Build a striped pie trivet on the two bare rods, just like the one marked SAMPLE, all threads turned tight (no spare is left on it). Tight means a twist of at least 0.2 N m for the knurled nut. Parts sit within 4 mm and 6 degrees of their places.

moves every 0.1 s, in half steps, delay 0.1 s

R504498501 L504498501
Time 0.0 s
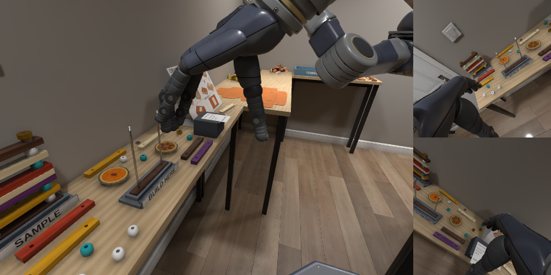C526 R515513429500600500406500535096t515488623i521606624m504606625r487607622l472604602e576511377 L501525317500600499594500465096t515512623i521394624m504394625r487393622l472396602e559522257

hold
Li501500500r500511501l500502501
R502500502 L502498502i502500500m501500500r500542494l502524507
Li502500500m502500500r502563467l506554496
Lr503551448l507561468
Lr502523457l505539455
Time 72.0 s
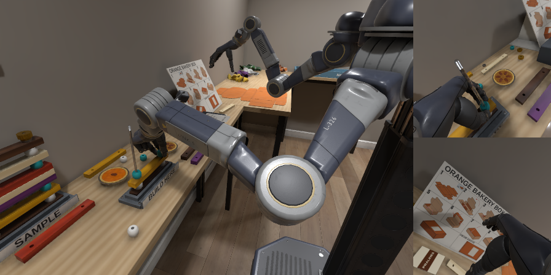C526 R519537532493599507410490542096t515488623i521606624m504606625r487607622l472604602e586552502 L463581395522594526575500434017t515471624i524439625m506438625r489457556l478458551e529551314

Lt500502500i500497500m500497500
Lt500503500i500496500m500496500
Lt500504500i500496500m500496500
Lt500507500i500491500m500492500r500500503l500502503
Lt500505500i500493500r500501504l500501503
Lr500502507l500501504
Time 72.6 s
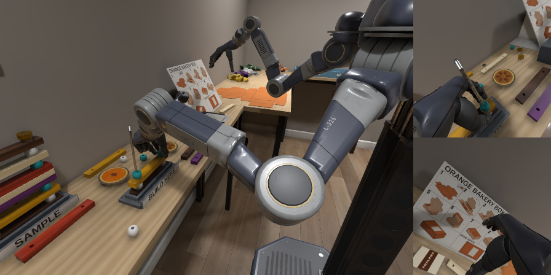C526 R519537532493599507410490542096t515488623i521606624m504606625r487607622l472604602e586552502 L463581395522594526575500434033t515478624i524429625m506430625r490458558l478459554e529551314

Lr500501504
L502496498r500499503l501502504
L497480494497496505500r500500502
L495458491495490509500r500500502l501501503
L490430485490484514500
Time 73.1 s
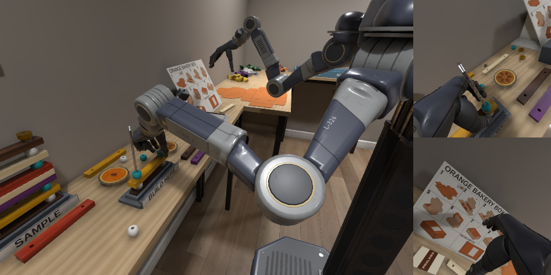C526 R519537532493599507410490542096t515488623i521606624m504606625r487607622l472604602e586552502 L462577394518595525577501437035t515479624i524428625m506428625r490459564l478461558e528549313

L485408482486478516500r500500501e477448483
L485394482485476519500r500501501e471434484
L487392484483476519500e469430493
L491394491482474517500r500501501e464426503
L498400502482476517500e462424516
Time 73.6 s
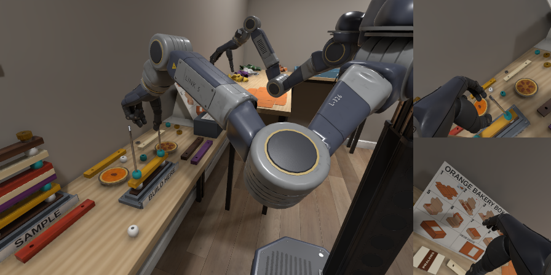C526 R519537532493599507410490542096t515488623i521606624m504606625r487607622l472604602e586552502 L457550389498599512589507455035t515479624i524428625m506428625r490460566l478461559e521532310

L515422518486482512500e467438523
L531450534491488507500e472454529
L551488553
L566518565498498500500
L573540568
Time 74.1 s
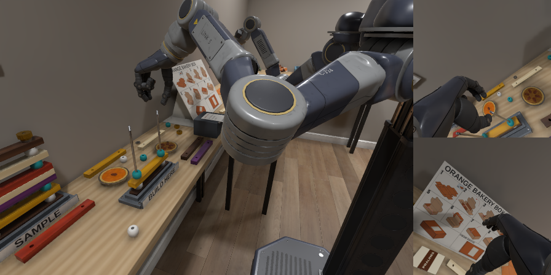C526 R519537532493599507410490542096t515488623i521606624m504606625r487607622l472604602e586552502 L467541400490599504593510464035t515479624i524428625m506428625r490460566l479461559e514523317

L573550566500500500500e486520543
L570560560e490522538
L567566555
L562574549
L558580546
